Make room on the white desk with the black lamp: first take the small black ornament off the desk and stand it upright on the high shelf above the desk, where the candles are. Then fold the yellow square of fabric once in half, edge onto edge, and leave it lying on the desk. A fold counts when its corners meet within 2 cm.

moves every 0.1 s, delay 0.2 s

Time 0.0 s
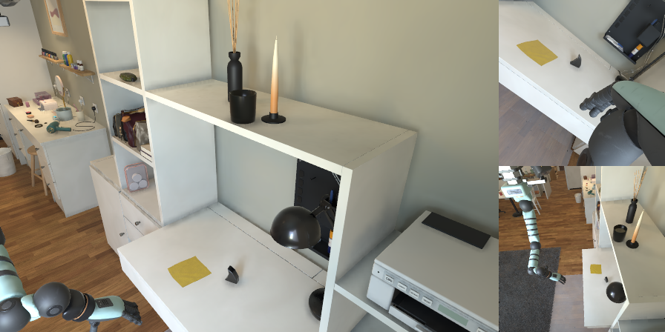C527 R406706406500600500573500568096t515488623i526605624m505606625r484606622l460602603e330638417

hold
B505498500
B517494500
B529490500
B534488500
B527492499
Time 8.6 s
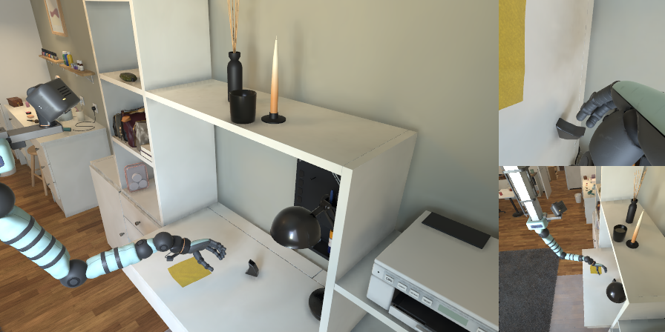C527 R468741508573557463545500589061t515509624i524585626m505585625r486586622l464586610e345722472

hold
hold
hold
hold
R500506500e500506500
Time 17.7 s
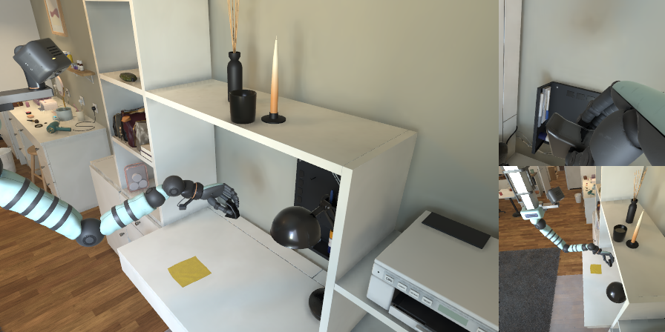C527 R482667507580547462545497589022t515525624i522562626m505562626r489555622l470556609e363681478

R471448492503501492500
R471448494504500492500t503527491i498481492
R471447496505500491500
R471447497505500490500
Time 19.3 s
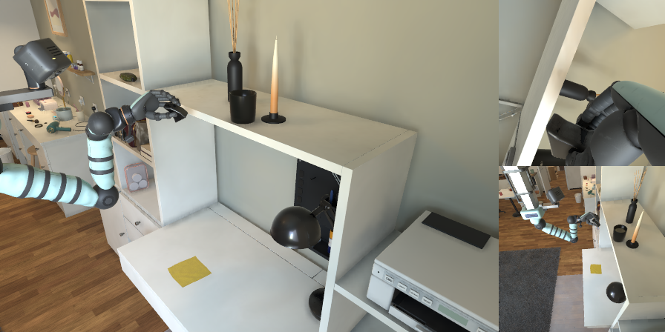C527 R442572518598501481517459589022t515525624i522561626m505562626r489555622l470556609e372652511

R516474551497494507500
R518482554498494511500
R518489555497494513500
R518495557497495515500
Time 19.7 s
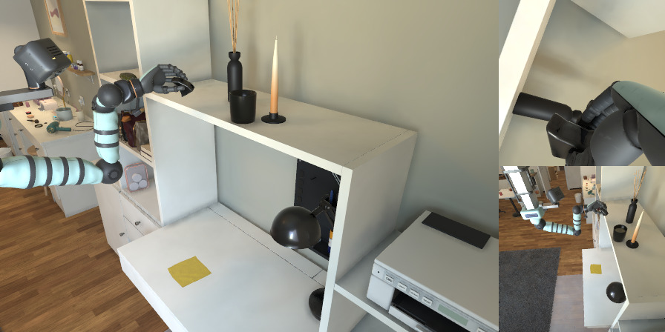C527 R448562537599508488514463592022t515525624i522561626m505562626r489555622l470556609e373633522

R517501557496495516500
R516506557496495517500
R515509554495496517500
R513510548494496515500
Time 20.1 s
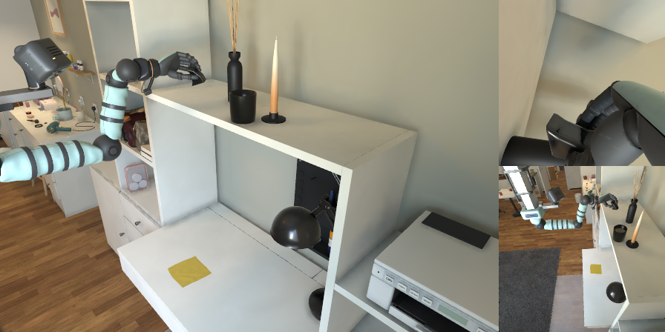C527 R456561562595530494515472595022t515525624i522561626m505562626r489555622l470556609e372614528

R512510543493496513500
R511510539492495511500
R508510536492493509500
R507512532491491507500
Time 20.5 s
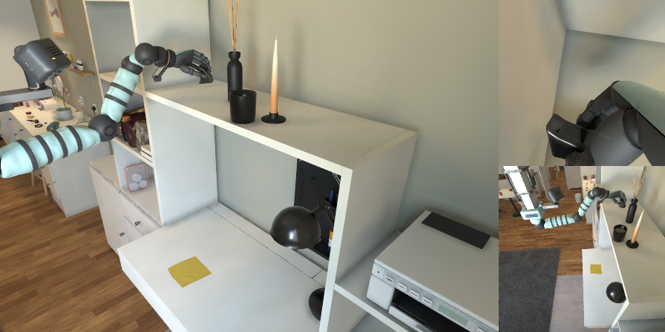C527 R461565583587550494515485598022t515525624i522561626m505562626r489555622l470556609e371596529

R505516525493491505500
R502521515496493503500
R500522507498496501500
R501517502499498500500
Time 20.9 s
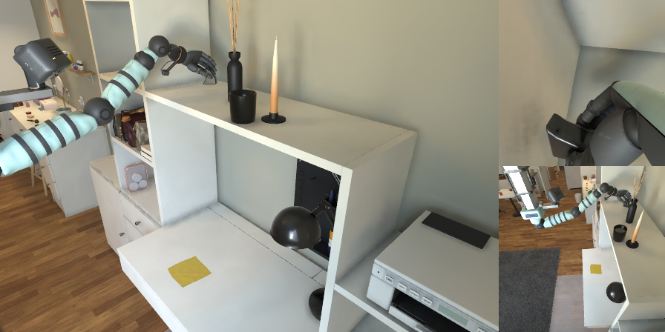C527 R463571596582557497505498600022t515525624i522561626m505562626r489555622l470556609e373587525

R501509500
hold
R500501500
hold
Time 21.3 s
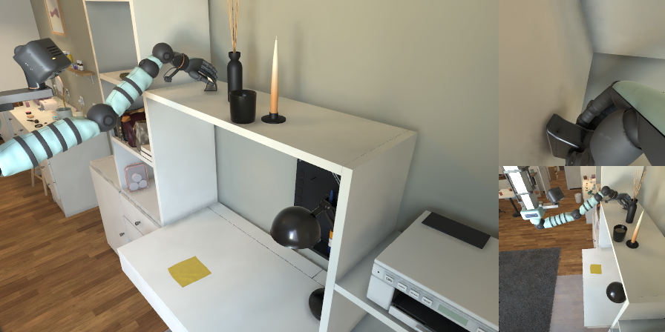C527 R463577597582557498502500600022t515525624i522561626m505562626r489555622l470556609e374593525

Rt505527492
hold
Rt504521495i499485495m500492497
R500500500t500508499i500495499m500498499
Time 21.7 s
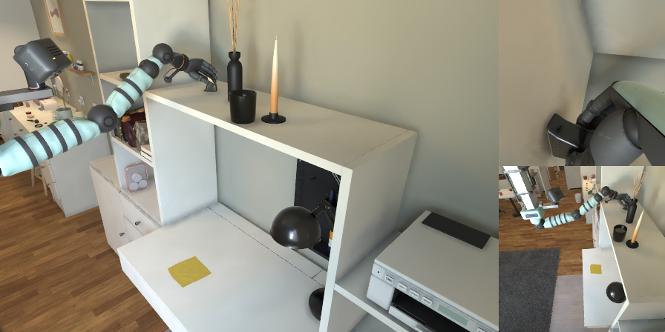C527 R463577597582557498502500600022t515524624i522561626m505562625r489555622l470556609e374593525

R500499500t499500500i500501500m500501500
Rm500502500r500501500l500501500
Rt500500499i500501500r500502500l500502500
Rt500500499i500501500m500501500
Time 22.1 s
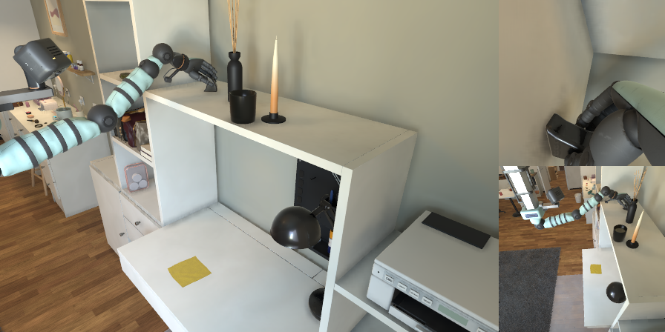C527 R463577597582557498502500600026t515522625i522563626m505563626r489555622l470556609e374592525

R499498500t500498499i500503500m500503500r500504500l499504500
R494492500t500496500i501509500m500507500r499508500l499507500
R488485501t500494500i501511499m500510500r499514500l497512500
R483479501t500493501i501511500m500511500r498518500l496517500
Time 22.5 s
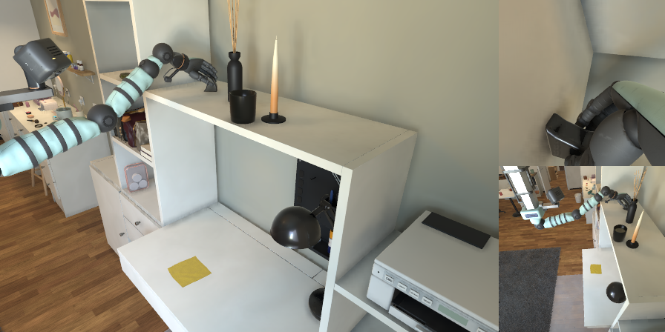C527 R463576597582557498502500600029t515521624i522565626m505565626r488558622l469559609e374592526

R480476500t500496501l497514500
R482479500t501500500i500503500
R487484501
R493492500t500502500
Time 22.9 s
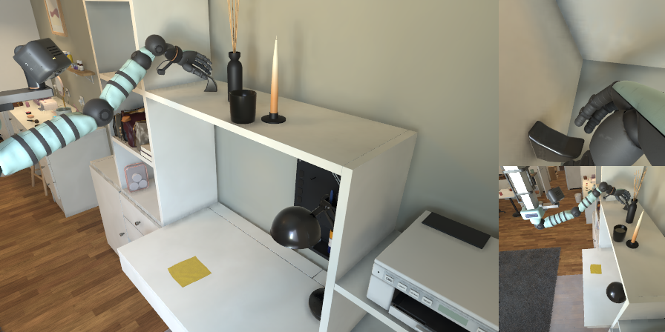C527 R455567597582557499502499600048t514514625i523577626m505577626r487576622l466576609e368585529

hold
R500500500
hold
R500499499501500500500
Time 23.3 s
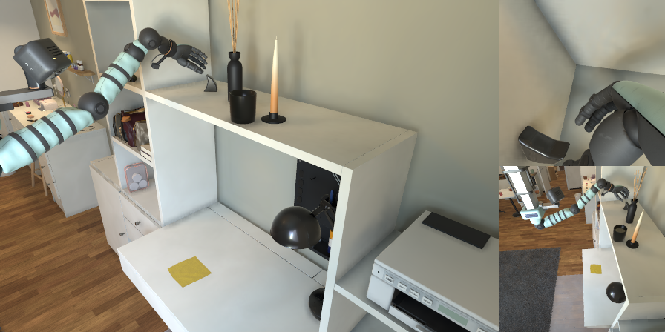C527 R453564597582557498502500600046t515516625i523577625m505577626r486578622l465578609e367583529

R499499494505502499500
R498498488509504497500
R494499483513505496500
R492499479515505495500
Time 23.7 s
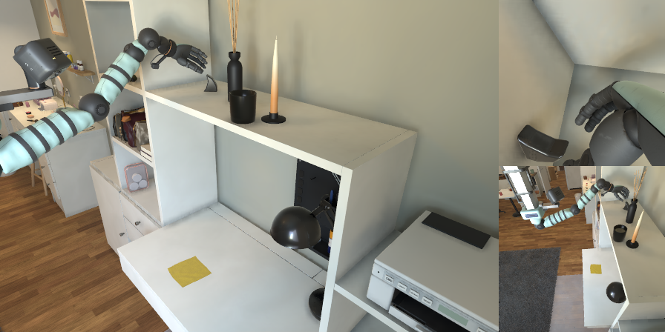C527 R452563595583556500504494600046t515516625i523577625m505577626r486578622l465578609e367589531

R490500474516504494500
R487500470516504492500
R485501465517503492500
R483503460517502492500
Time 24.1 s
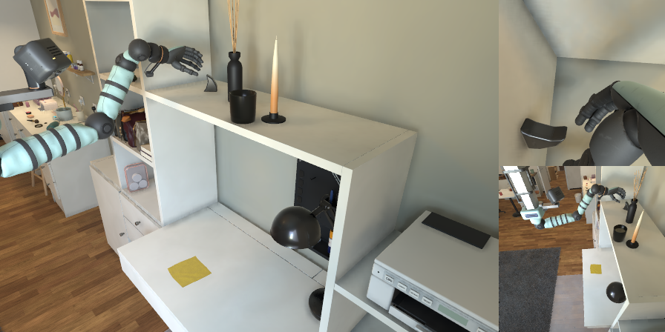C527 R448562585587548507509470595046t515516625i523577625m505577626r486578622l465578609e367610532

R482505455516503491500
R479509452516503491500
R478513449515502492500
R479519448513502494500
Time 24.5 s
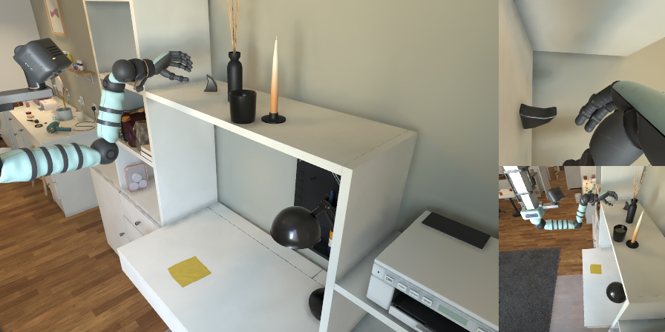C527 R440563567593533514506446584046t515516625i523577625m505577626r486578622l465578609e367635526

R480526452511502497500
R484535457509502500500
R489543462507502503500e489550462
R496549470505502507500e487546462
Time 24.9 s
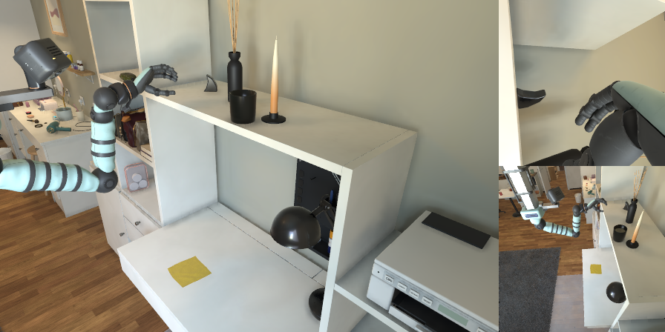C527 R430575543596523517504430571046t515516625i523577625m505577626r486578622l465578609e365658513

R502553477504502510500e484539464
R506555483502502512500e483534466
R508556486501502514500e483529468
R509556490500502514500e483524472
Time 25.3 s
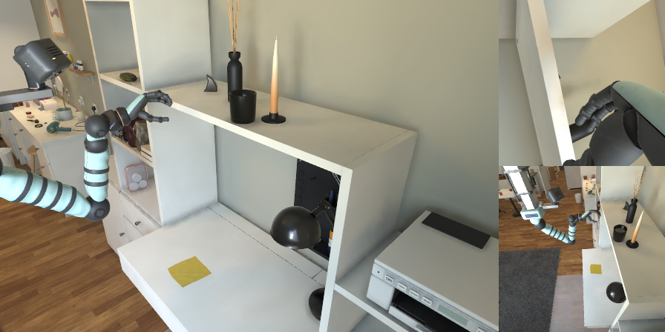C527 R429598533592535516516427566046t515516625i523577625m505577626r486578622l465578609e358676497

R510556492499502514500e482522475
R509557492499502515500e482519476
R508557492499503515500e482516478
R507557493499503514500e482515480
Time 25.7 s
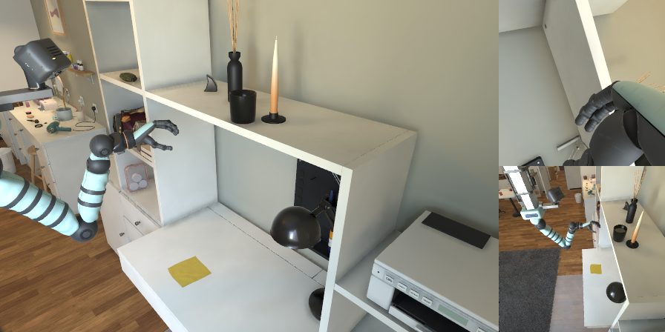C527 R432621529584552514532431566046t515516625i523577625m505577626r486578622l465578609e350686485

R506556494499503514500e483513480
R505557493498502514500e483511481
R503557493498502514500
R502557493498503514500
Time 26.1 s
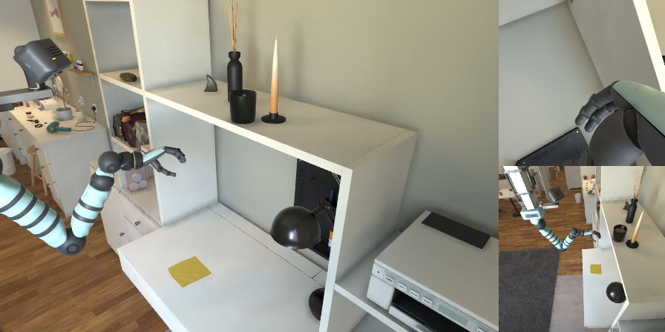C527 R435650525570571509550443565046t515516625i523577625m505577626r486578622l465578609e342692476

R501557494498503513500
R500557494498502513500
R500557492498502513500
R500557492499502513500
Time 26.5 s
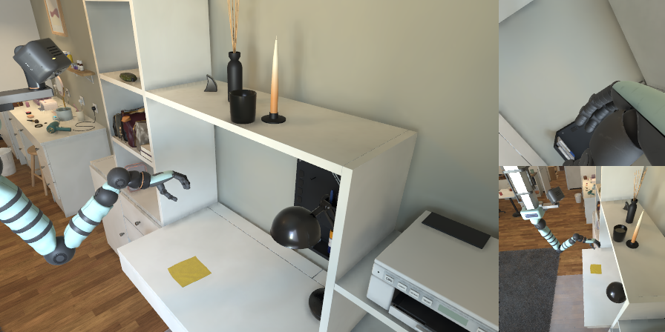C527 R435673522556583504562455564046t515516625i523577625m505577626r486578622l465578609e335696470

R499557493499502514500
R500557492499502514500
R500557492499502514500
R499557491499502514500
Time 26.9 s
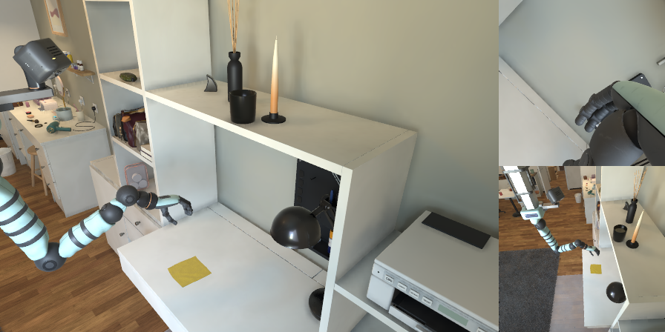C527 R434699519537593501572470563046t515516625i523577625m505577626r486578622l465578609e332697466

R500557491500501514500
R501557491501501514500
R500555491501502514500
R499546493500502512500
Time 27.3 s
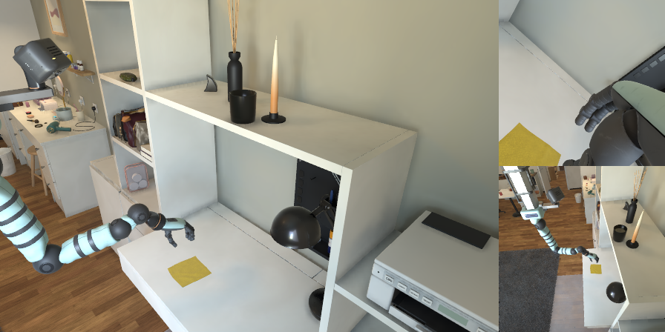C527 R433725515517599500578487561046t515516625i523577625m505577626r486578622l465578609e334697464

R499533494500501509500
R500518497
R500506499500500501500
hold
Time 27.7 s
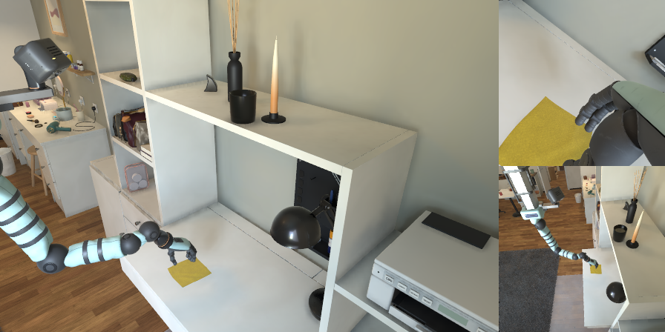C527 R432743512500600500580500559046t515516625i523577625m505577626r486578622l465578609e337696464

hold
R504507506t500502500i500499500m500498500r500499500l500499500
R508516512t500505500i500495500m500495500r500495500l501495500
R510520516t501507499i500496500m500498500
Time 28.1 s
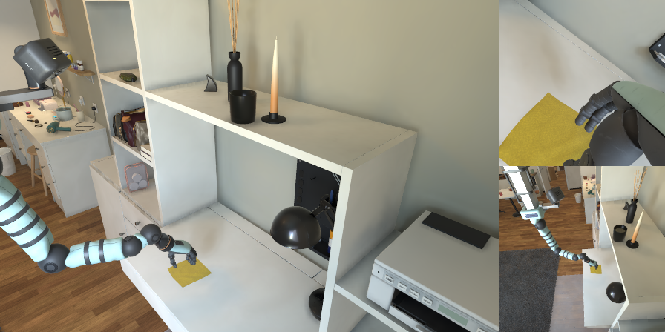C527 R433744512500600500580500560046t515516625i523577625m505577626r486578622l465578609e338695464

R510522515500499500500t500501500i500499500m500499500r500499500l500499500
R507520510t500502500i500499500m500499500r500499500l500499500
R503517505t500499500m500498500
R500515501
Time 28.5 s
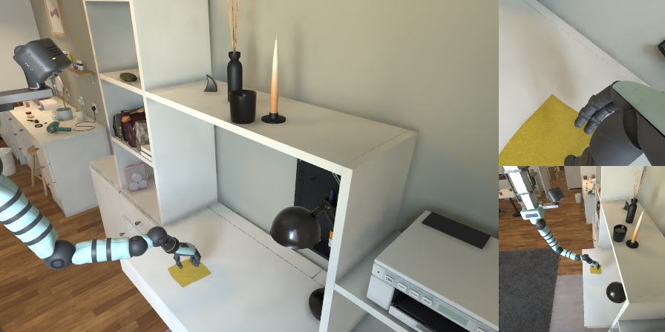C527 R437754518499600500580500560038t515521624i523574625m505574626r487574622l466574609e343693468

R500513500
R500507500
hold
hold
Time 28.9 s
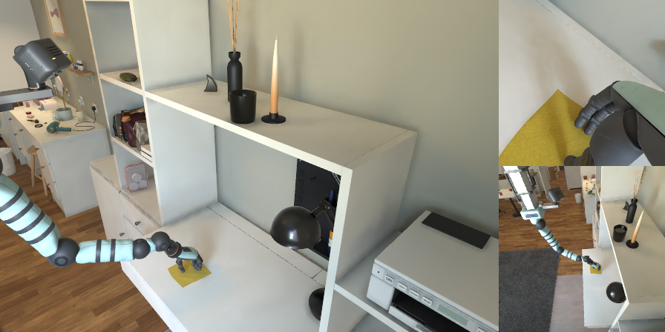C527 R437759519500600500580500560036t515521624i523572625m505572625r487573622l466573609e344693468

Rt500501500i500498500m500498500r500498500l500498500
Rt500505500i500495500m500495500r500495500l501495500
Rm500495500r500495500
Ri500495500m500495500r500495500l501495500
